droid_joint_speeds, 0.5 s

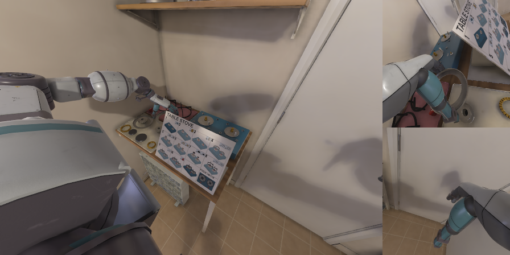R joints 87 64 -81 115 -126 68 -123, 672 -287 245, 0 0 -100, 100 0 0, 119, tips 21 -14 152, 30 130 154, 6 130 155. L joints 103 97 -111 89 125 -53 -67, 473 691 146, 0 0 -100, -74 67 0, 119, tips 22 18 149, 30 -136 151, 5 -136 152. Torso joints 561. Base. Head 45 42. Camera 98 59 688, 53 53 -67, 71 -71 0

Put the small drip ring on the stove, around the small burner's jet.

[0.00, 0.00, 0.00, 0.00, 0.00, 0.00, 0.00, 0.00, 0.000, 0.000, 0.000, 0.000, 0.000, 0.000, 0.000, 0.000, 0.000, -0.04, -0.26, 0.12, 0.11, -0.09, 0.00, 0.18, 0.00, -0.002, 0.001, 0.000, 0.000, 0.000, 0.000, 0.000, 0.000, 0.000, 0.000, 0.000, 0.000, 0.000, 0.00, 0.00]
